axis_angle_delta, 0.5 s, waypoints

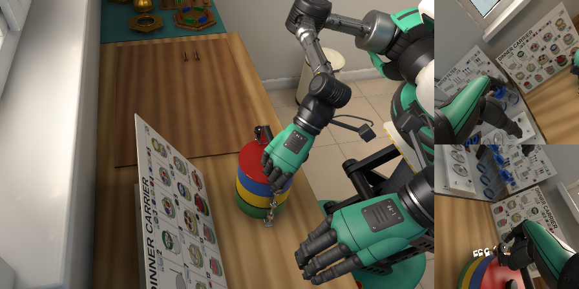R 508 110 187, 12 -12 -99, 73 69 0, 14, tips 16 26 124, 15 68 126, 7 44 70, -9 40 63, -22 39 57. L 505 334 315, 0 0 -100, -100 0 0, 96, tips 15 12 123, 21 -106 124, 4 -106 125, -13 -107 122, -28 -104 102. Base. Camera 738 527 802, -14 -66 -74, -98 18 2

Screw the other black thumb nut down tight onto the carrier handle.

right position: 0.0 0.0 0.0; gripper: 0.4; thumb: -1.7 0.8 0.0; index: 1.7 -0.7 0.0; middle: 0.0 0.0 0.0; ring: 0.0 0.0 -0.1; little: 0.0 0.0 0.0
left position: 0.0 0.0 0.0
base: 0.0 0.0 0.0
